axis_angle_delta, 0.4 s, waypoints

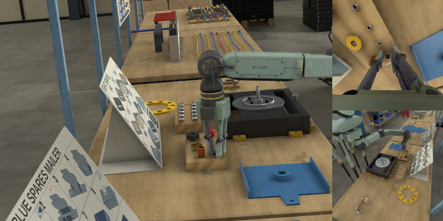R 719 341 56, 0 0 -100, -85 52 0, 20. Base. Camera 797 1758 614, 4 -96 -29, -100 -1 -9

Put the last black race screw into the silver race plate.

gripper: 0.0
base: 0.0 0.0 0.0
